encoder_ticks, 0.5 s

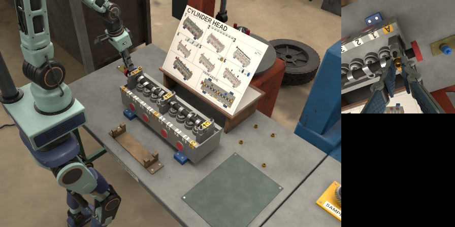R joints -10 2 -6 138 -4 28 13, 385 19 241, 22 -2 -98, 10 99 1, 13. Torso joints 427. Base. Camera -246 -980 1120, 46 53 -71, 75 -66 0
1934,2070,1985,3621,2006,2363,2201,13,427,0,0,2048

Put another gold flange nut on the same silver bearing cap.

1935,2068,1985,3636,1999,2353,2199,0,427,0,0,2048
